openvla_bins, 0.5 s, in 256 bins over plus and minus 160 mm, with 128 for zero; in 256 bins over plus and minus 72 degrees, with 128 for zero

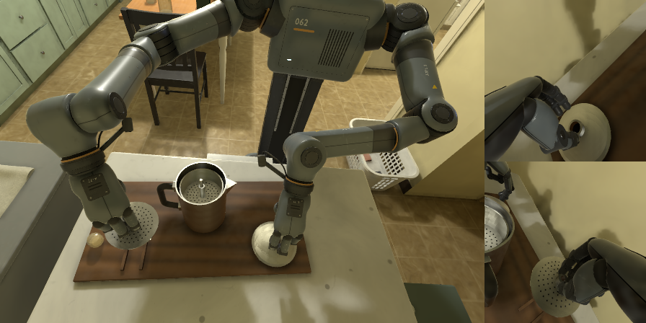R -237 119 487, -8 61 79, 52 70 -49, 5, tips 15 39 123, 25 66 125, 6 53 123, -13 42 57. L 86 180 586, -8 62 78, 14 -77 62, 40, tips 17 -19 124, 26 -75 125, 6 -75 124, -13 -40 67. Base. Camera 648, 8 -61 -79

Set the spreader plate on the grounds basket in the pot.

190 86 128 128 128 128 0 128 128 128 128 128 128 128 128 128 128 128 128 128 128 128 128 128 128 106 128 128 128 128 128 128 128 128 128 128 128 128 128 128 128
